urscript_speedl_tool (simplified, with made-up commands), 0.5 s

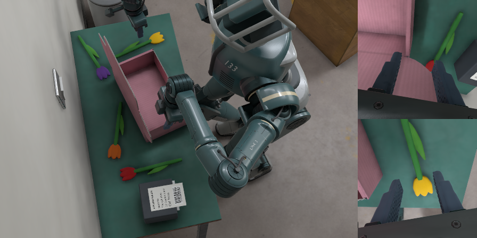R -175 1534 1012, 1 100 0, -45 0 89, 44. L -69 1463 626, -25 97 -8, 31 0 -95, 44. Base. Camera 1648, -1 92 39, 100 2 0

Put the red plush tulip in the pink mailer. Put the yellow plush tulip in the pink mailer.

right: speedl(in_tool([-0.012, -0.010, 0.133, 0.00, 0.00, 0.00]), a=5)
right: rq_move(154)
left: speedl(in_tool([-0.012, 0.075, 0.109, 0.02, -0.11, 0.06]), a=5)
left: rq_move(154)
set_base([0.001, 0.000, 0.000])
